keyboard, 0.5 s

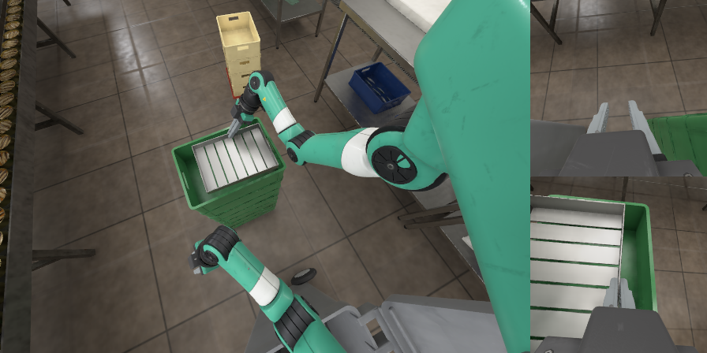R -138 599 417, -52 83 -18, -39 -4 92, 3. L -219 618 -54, -51 83 -24, -42 0 91, 32. Base. Camera 1545, 0 93 36, 100 0 0

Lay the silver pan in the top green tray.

R> x3 B 17 -44 2.5
